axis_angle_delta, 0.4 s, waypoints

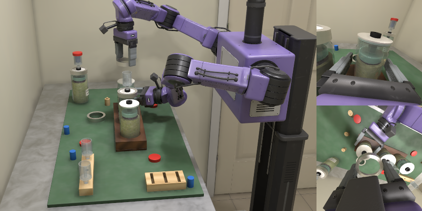R 493 -165 265, 0 0 -100, -52 85 0, 74. L 496 -189 104, 94 -32 -10, -32 -95 0, 94. Base. Camera 584 1337 735, -13 -91 -40, -99 14 1

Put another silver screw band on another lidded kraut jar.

right position: 0.2 9.5 3.5; rotation: -0.01 0.01 1.00 20.9; gripper: 6.4
left position: -4.0 1.5 0.5; rotation: 0.18 0.90 -0.39 0.1
base: 0.0 0.0 0.0
